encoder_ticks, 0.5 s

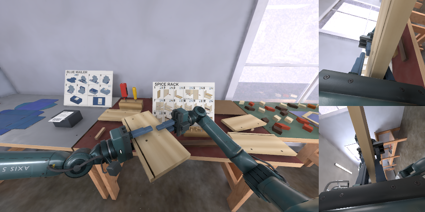R joints 38 31 -26 91 131 -85 -157, 422 -77 979, -34 94 -1, 0 -1 -100, 16. L joints 95 45 -117 127 -68 -24 -121, 407 -35 982, 34 -94 0, 0 0 -100, 35. Torso joints 306. Base. Head -11 29. Camera 119 -17 1260, 86 -16 -49, -19 -98 0
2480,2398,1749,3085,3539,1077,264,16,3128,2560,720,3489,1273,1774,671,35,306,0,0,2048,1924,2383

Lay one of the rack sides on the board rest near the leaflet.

2480,2402,1755,3078,3547,1068,260,0,3133,2601,708,3512,1225,1782,705,36,306,0,0,2048,1924,2383
